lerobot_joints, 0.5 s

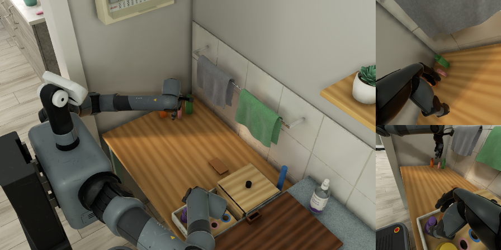R joints 39 96 -66 138 102 -28 1, 374 -166 127, -34 28 -90, 71 70 -4, 47, tips 17 15 124, 26 78 125, 6 79 124, -13 40 66. L joints 35 45 -37 103 26 -105 84, 593 275 161, -15 -1 -99, -68 -73 11, 61, tips 17 -8 124, 27 -87 125, 6 -85 125, -13 -40 67. Torso joints 662. Base. Camera -88 -843 1354, 40 59 -70, 83 -56 0
{"right_j1.pos": 38.9, "right_j2.pos": 95.7, "right_j3.pos": -65.8, "right_j4.pos": 137.9, "right_j5.pos": 102.1, "right_j6.pos": -27.8, "right_j7.pos": 0.6, "right_grip.pos": 49, "right_thumb_x.pos": 17.0, "right_thumb_y.pos": 14.9, "right_thumb_z.pos": 123.7, "right_index_x.pos": 26.4, "right_index_y.pos": 78.3, "right_index_z.pos": 124.8, "right_middle_x.pos": 5.6, "right_middle_y.pos": 78.7, "right_middle_z.pos": 124.4, "right_ring_x.pos": -13.1, "right_ring_y.pos": 40.3, "right_ring_z.pos": 66.4, "left_j1.pos": 34.9, "left_j2.pos": 45.4, "left_j3.pos": -37.1, "left_j4.pos": 102.7, "left_j5.pos": 26.4, "left_j6.pos": -104.7, "left_j7.pos": 83.5, "left_grip.pos": 64, "left_thumb_x.pos": 16.7, "left_thumb_y.pos": -8.3, "left_thumb_z.pos": 123.5, "left_index_x.pos": 27.2, "left_index_y.pos": -86.8, "left_index_z.pos": 125.1, "left_middle_x.pos": 5.6, "left_middle_y.pos": -84.9, "left_middle_z.pos": 124.6, "left_ring_x.pos": -13.1, "left_ring_y.pos": -40.2, "left_ring_z.pos": 66.7, "t1.pos": 662.2, "forward.pos": 0.0, "left.pos": 0.0, "turn_left.pos": 0.0}

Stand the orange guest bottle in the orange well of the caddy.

{"right_j1.pos": 43.8, "right_j2.pos": 102.1, "right_j3.pos": -62.7, "right_j4.pos": 137.9, "right_j5.pos": 84.6, "right_j6.pos": -35.8, "right_j7.pos": 26.9, "right_grip.pos": 49, "right_thumb_x.pos": 16.9, "right_thumb_y.pos": 15.1, "right_thumb_z.pos": 123.7, "right_index_x.pos": 26.3, "right_index_y.pos": 78.4, "right_index_z.pos": 124.8, "right_middle_x.pos": 5.6, "right_middle_y.pos": 78.8, "right_middle_z.pos": 124.3, "right_ring_x.pos": -13.3, "right_ring_y.pos": 40.4, "right_ring_z.pos": 65.9, "left_j1.pos": 37.3, "left_j2.pos": 47.8, "left_j3.pos": -34.9, "left_j4.pos": 87.9, "left_j5.pos": 23.9, "left_j6.pos": -105.2, "left_j7.pos": 90.2, "left_grip.pos": 62, "left_thumb_x.pos": 16.8, "left_thumb_y.pos": -8.6, "left_thumb_z.pos": 123.6, "left_index_x.pos": 27.1, "left_index_y.pos": -85.1, "left_index_z.pos": 125.0, "left_middle_x.pos": 5.6, "left_middle_y.pos": -83.8, "left_middle_z.pos": 124.6, "left_ring_x.pos": -13.1, "left_ring_y.pos": -40.2, "left_ring_z.pos": 67.5, "t1.pos": 662.6, "forward.pos": 0.0, "left.pos": 0.0, "turn_left.pos": 0.0}
